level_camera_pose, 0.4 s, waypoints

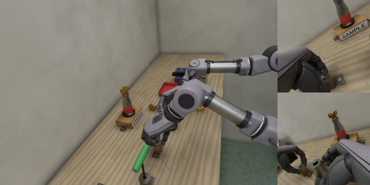R 70 455 604, -17 45 -88, -98 1 19, 33, tips 15 23 124, 22 69 126, 5 73 125, -11 40 65, -27 38 59. L 7 478 477, 0 100 0, 98 0 -18, 22, tips 15 -29 124, 22 -65 125, 5 -66 125, -11 -40 63, -27 -38 57. Base. Camera 522, -6 49 87, 99 13 0
R518614401483545412402501519033t500500500i500500500m500500500r500500500l500500500 L502620369500600500598500482022t500500500i500500500m500500500r500500500l500500500 B500500500

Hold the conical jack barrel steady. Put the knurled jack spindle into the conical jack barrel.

R518614401483545412402501519017t503530491i499482495m500485496r500500496l500500497 L502611370500600500599500486007t503471489i499517494m500517493r500500495l500500497
